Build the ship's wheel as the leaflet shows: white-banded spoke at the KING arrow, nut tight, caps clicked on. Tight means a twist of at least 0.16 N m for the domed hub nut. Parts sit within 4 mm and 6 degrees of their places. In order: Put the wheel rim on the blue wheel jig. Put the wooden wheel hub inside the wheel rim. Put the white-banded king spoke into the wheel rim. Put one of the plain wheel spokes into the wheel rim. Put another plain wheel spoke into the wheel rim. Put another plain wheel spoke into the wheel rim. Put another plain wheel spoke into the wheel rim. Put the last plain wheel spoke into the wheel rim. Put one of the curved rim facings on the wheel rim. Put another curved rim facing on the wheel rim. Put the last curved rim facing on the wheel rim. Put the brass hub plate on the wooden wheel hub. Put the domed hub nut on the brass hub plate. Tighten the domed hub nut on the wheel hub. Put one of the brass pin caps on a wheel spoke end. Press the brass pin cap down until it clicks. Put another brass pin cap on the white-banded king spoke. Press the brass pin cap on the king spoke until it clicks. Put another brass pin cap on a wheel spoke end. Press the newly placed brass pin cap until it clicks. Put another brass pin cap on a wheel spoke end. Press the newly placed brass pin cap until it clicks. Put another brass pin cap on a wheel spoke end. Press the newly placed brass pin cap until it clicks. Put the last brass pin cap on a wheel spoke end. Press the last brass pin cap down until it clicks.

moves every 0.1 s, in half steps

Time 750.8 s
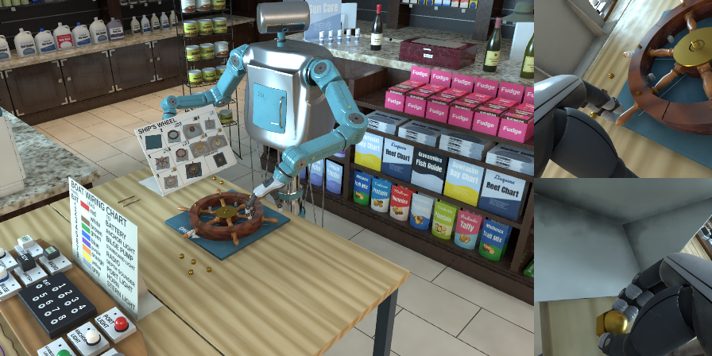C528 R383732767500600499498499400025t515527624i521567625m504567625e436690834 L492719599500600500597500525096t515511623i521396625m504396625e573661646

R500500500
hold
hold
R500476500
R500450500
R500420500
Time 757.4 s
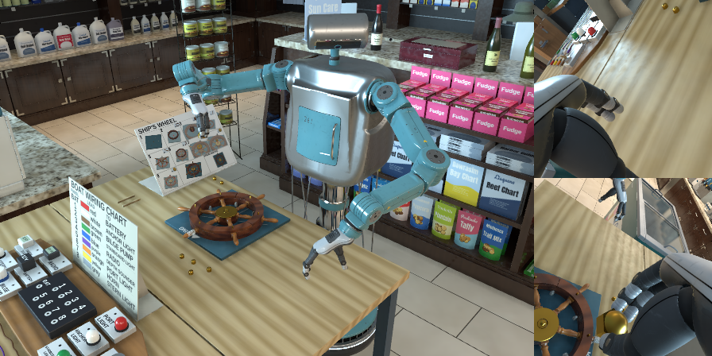C528 R438660641500600500540500408025t515527624i521567625m504567625e440644724 L536719519500600500597500524096t515511623i521396625m504396625e617661565

E368506
E353507
E346507
E350507
E362506
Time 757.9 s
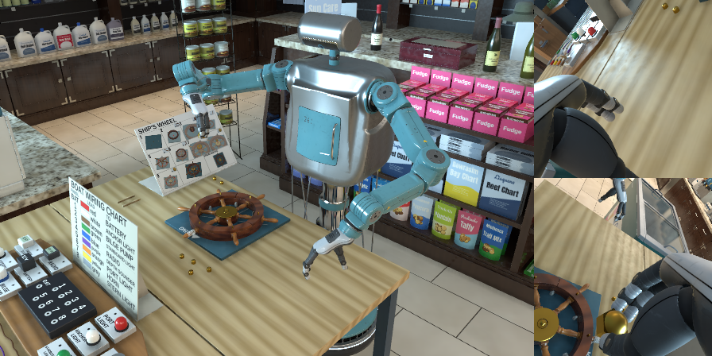C528 R438660641500600500540500408025t515527624i521567625m504567625e440644723 L536719519500600500597500524096t515511623i521396625m504396625e617661565

E384505
E413504
E446503
hold
hold
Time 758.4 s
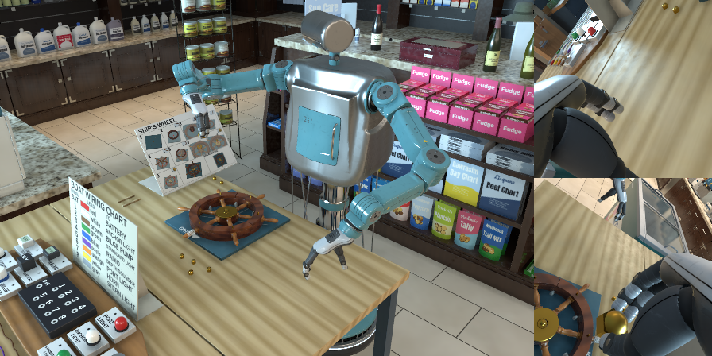C528 R438660641500600500540500408025t515527624i521567625m504567625e440644723 L536719519500600500597500524096t515511623i521396625m504396625e617661565

hold
Rt503516496
hold
hold
R506518496500486500500
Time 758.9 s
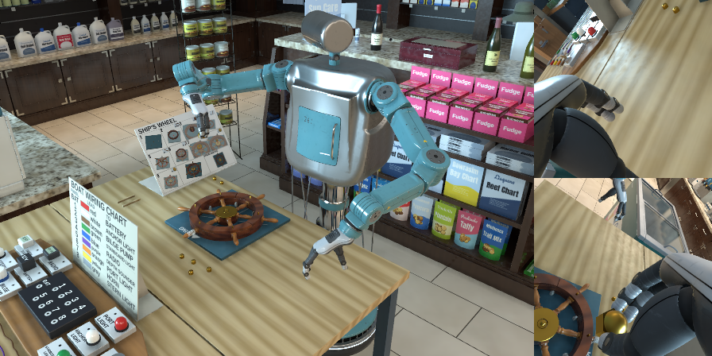C528 R438660641500600500540500408025t516527624i521567625m504567625e440644723 L536719519500600500597500524096t515511623i521396625m504396625e617661565

R513540492500472500500
R519566487500456500500
R524582485500444500500
R527590481501436498500
R527592481501436498500
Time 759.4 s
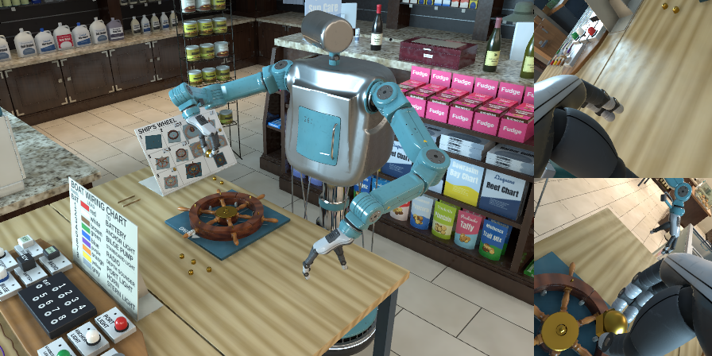C528 R444680637501600500577500437025t516527624i521567625m504567625e442652716 L536719519500600500597500524096t515511623i521396625m504396625e617661565

R527592481500436500500
R529594482500436500500
R529592482500434500500
R527592481500434500500
R527592481500436500500
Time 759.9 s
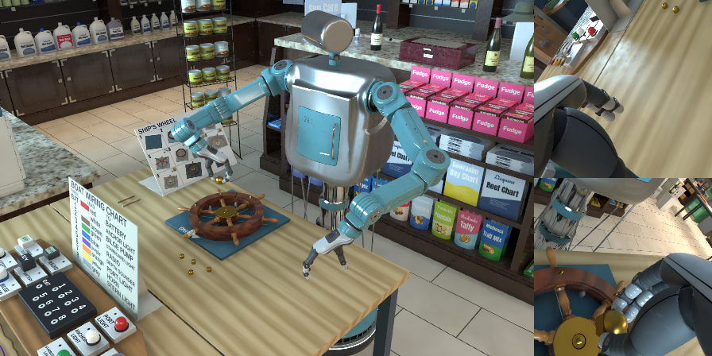C528 R451703633501600501599499485025t516527624i521567625m504567625e447661698 L536719519500600500597500524096t515511623i521396625m504396625e617661565

R527594481499440502500
R521588486499450502500
R516576490499464502500
R508556494499480502500
R503536499
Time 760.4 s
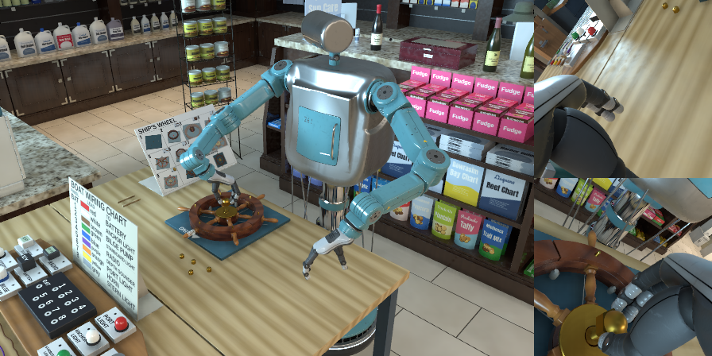C528 R456725630500600501597499525025t516527624i521567625m504567625e455666684 L536719519500600500597500524096t515511623i521396625m504396625e617661565

R500516500
hold
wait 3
Rt501516495m500494498
R501500498
hold
